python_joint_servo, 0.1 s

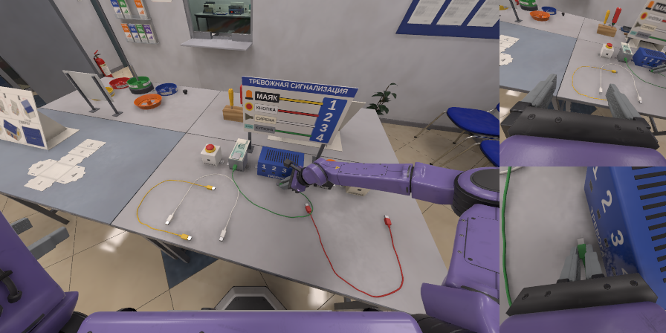R joints 104 46 49 101 87 30 -31, 560 -154 843, 34 41 -85, 92 -34 21, 15. L joints 145 6 -89 142 -139 128 159, 267 472 1081, 89 -18 -42, -20 -98 -1, 94. Torso joints 744. Base. Head 0 49. Camera 127 0 1458, 66 0 -75, 0 -100 0
right.servo_j([1.817, 0.808, 0.853, 1.769, 1.519, 0.523, -0.536])
right.gripper.move(0.015)
left.servo_j([2.536, 0.109, -1.552, 2.480, -2.426, 2.237, 2.777])
left.gripper.move(0.094)
torso.move(0.744)
base.move(0.000, 0.000, 0.000)
head.move(0.000, 0.851)

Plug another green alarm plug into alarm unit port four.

right.servo_j([1.812, 0.804, 0.854, 1.763, 1.522, 0.522, -0.539])
right.gripper.move(0.000)
left.servo_j([2.534, 0.107, -1.550, 2.480, -2.423, 2.237, 2.779])
head.move(0.001, 0.850)
